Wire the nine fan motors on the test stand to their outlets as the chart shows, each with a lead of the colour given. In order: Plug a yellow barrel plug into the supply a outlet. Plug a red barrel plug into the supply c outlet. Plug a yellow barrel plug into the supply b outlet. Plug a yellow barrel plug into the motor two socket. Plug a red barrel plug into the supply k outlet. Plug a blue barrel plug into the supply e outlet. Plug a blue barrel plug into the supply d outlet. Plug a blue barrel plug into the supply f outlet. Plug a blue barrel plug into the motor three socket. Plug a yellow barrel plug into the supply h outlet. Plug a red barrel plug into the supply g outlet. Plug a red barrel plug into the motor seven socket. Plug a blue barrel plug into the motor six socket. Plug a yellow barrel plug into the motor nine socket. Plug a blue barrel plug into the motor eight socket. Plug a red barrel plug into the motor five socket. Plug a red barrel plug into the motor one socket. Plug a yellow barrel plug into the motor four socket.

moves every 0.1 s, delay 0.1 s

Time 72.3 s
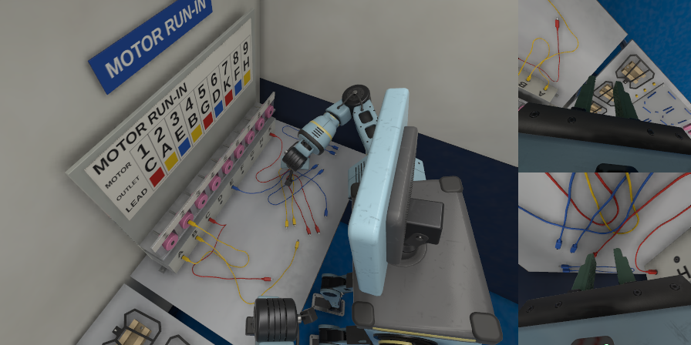C556 R544756434516587547403506521030e594679448 L502694266490599500497500400030e515657191

R549526524502527504500
R534527517501513502500
R518521510501504500500
R507510504
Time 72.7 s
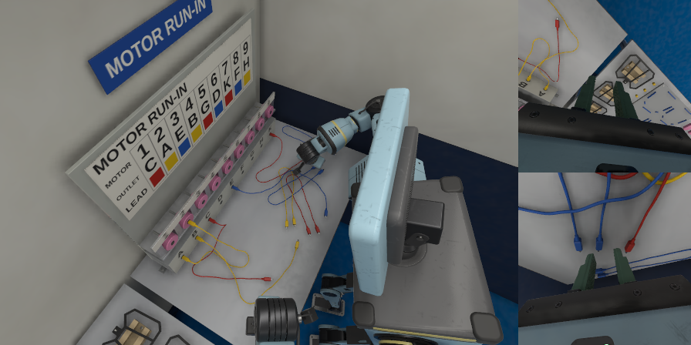C556 R565767445528587541417500556030e615690446 L502694266490599500497500400030e515657191

hold
hold
hold
R499507499500499500500
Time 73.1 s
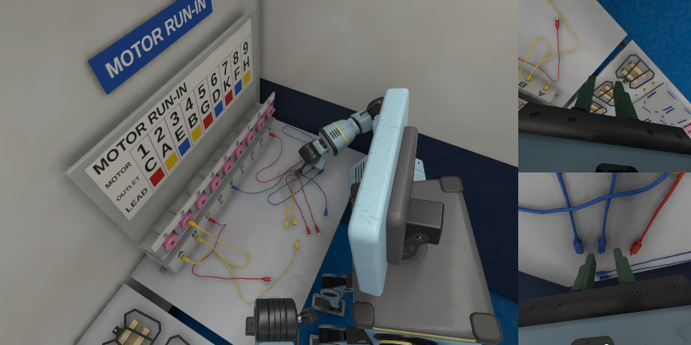C556 R566770446529587541418500557030e616690446 L502694266490599500497500400030e514657191

R499514499
R500515500
R500511500
R500506500
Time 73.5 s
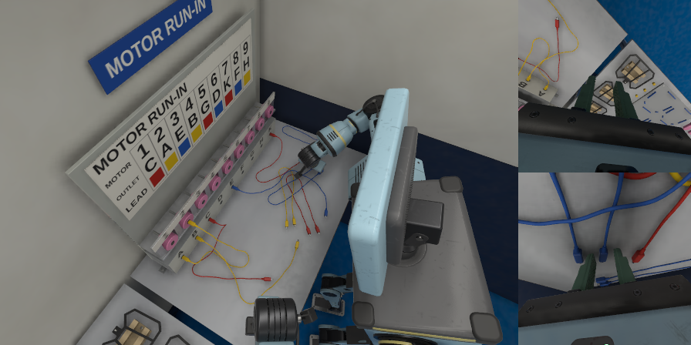C556 R566775445528586542417500556030e613689447 L502694266490599500497500400030e514657191

hold
hold
R500501500500500500470
hold
hold
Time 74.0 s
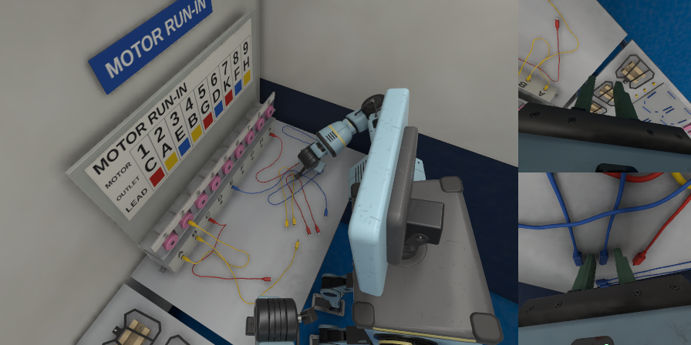C556 R566776445528586542417500556029e611688447 L502694266490599500497500400030e514657191

hold
hold
hold
hold
R499493500
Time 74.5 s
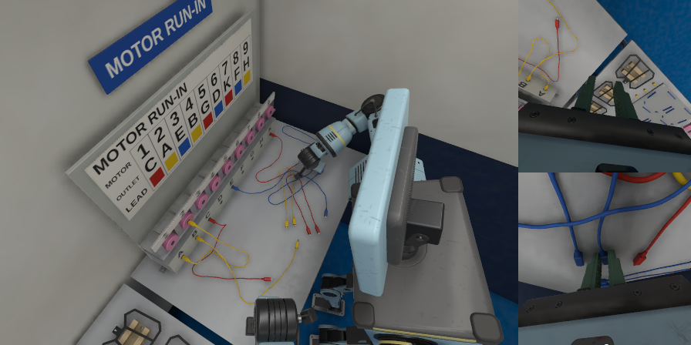C556 R566776445529586542417500556012e611688447 L502694266490599500497500400030e514657191

R498486499500498500500
R489482493500492500500
R477482485500484500500
R460483475500474500500
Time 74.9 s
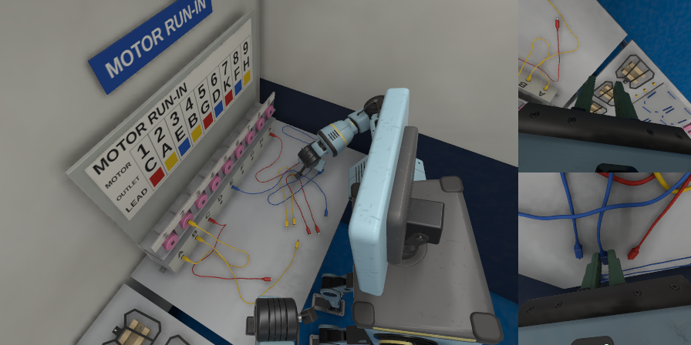C556 R563770443525587544413500549012e613689447 L502694267490599500497500400030e514657191

R448486467500467499500
R443489463500466500500
R443491461500467500500e433475493
R442492460500468500500e436480487
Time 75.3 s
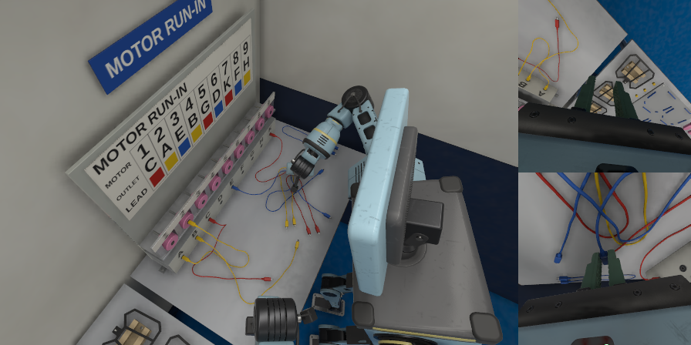C556 R541764430503586551400500505012e591679448 L502694266490599500497500400030e514657191

R442493459499469500500e441484482
R443494458499470500500e447487479 L500500500
R445495457499470500500
R447496454500470501500
